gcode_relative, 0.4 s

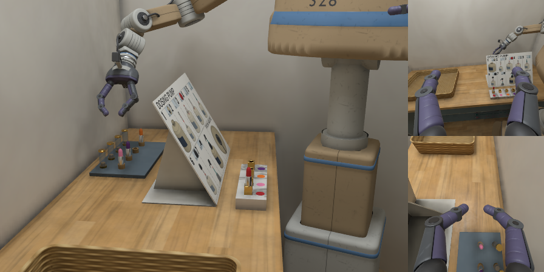R 318 -553 1071, 69 21 -69, 29 -96 0, 27, tips 0 -22 146, 0 21 147. L 310 130 1329, 29 -95 -15, -96 -29 -3, 126, tips 0 75 146, 0 -74 147. Base. Camera 1201 169 1354, -85 -43 -30, -45 89 -1

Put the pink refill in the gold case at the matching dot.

T1 G91 G1 X-52.2 Y-34.2 Z-66.5 A-1.4 B5.3 C-5.8 S26.7
